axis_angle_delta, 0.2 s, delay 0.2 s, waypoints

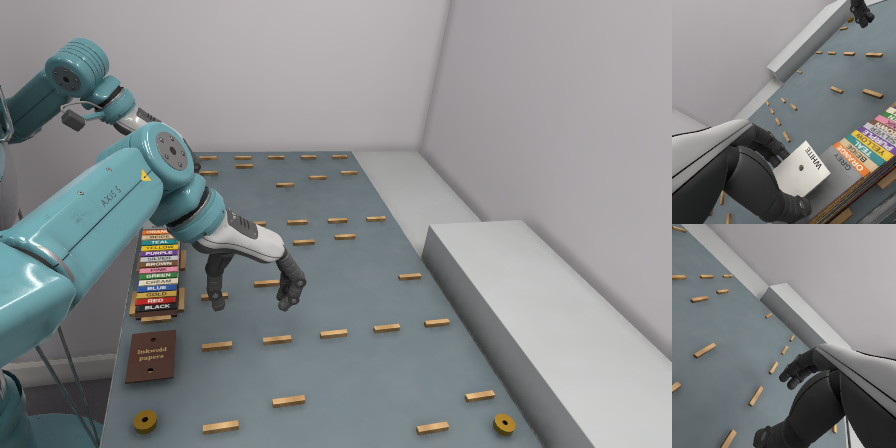R 461 -162 104, 0 0 -100, 100 0 0, 65, tips 16 7 124, 22 87 126, 4 87 125. L 340 149 105, 0 1 -100, -100 0 0, 52, tips 16 -14 125, 22 -81 126, 3 -82 125. Base. Camera 413 -629 512, 26 81 -52, 97 -24 10

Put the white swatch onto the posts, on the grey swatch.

right position: 0.0 0.1 0.0; rotation: -0.89 -0.45 -0.02 0.4; gripper: 6.5; thumb: 0.0 0.0 0.0; index: 0.0 0.0 0.0; middle: 0.0 -0.1 0.0
left position: -0.6 -1.1 -1.4; rotation: 0.46 -0.89 0.00 0.2; gripper: 3.8; thumb: 0.0 -0.7 0.0; index: 0.0 0.2 0.0; middle: 0.0 0.2 0.0
base: 0.1 0.0 0.0
